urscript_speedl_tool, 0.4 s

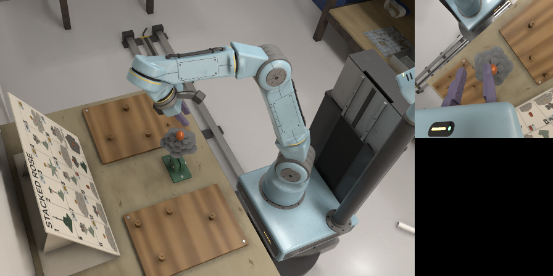R 47 962 795, 54 84 -4, -5 -1 -100, 32. Camera 1166, 9 79 61, 99 -11 0

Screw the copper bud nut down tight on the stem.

speedl(in_tool([0.009, 0.002, -0.005, 0.43, -0.27, -0.77]), a=5)
rq_move(142)
